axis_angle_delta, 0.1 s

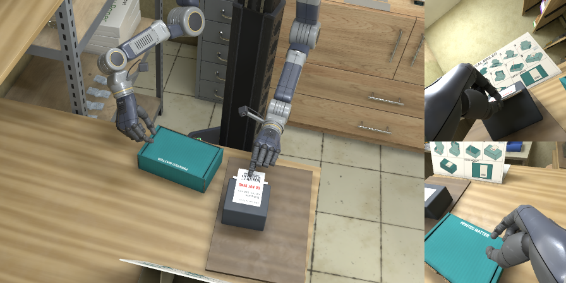R 578 -32 974, -22 58 -78, 96 26 -8, 6, tips 15 32 124, 16 62 126, 6 44 74, -10 40 66, -21 39 60. L 535 270 942, 80 6 -60, -59 -17 -79, 0, tips 15 -42 124, 16 -55 126, 6 -43 73, -10 -40 65, -22 -39 59. Base. Camera 1517 553 2174, -62 -26 -74, -45 89 6

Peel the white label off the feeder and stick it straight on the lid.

right position: 0.1 0.0 0.0; gripper: 0.6; thumb: 0.0 0.0 0.0; index: -0.1 0.1 0.1; middle: 0.0 0.0 0.0; ring: 0.0 0.0 0.0; little: 0.0 0.0 0.0
left position: 0.0 0.0 -0.3; rotation: -0.05 0.99 -0.13 0.4; thumb: 0.4 -3.2 -1.8; index: 0.7 3.5 -2.2; middle: 0.0 0.0 -0.3; ring: 0.0 0.0 -0.3; little: 0.1 0.0 -0.3
base: 0.0 0.0 0.0
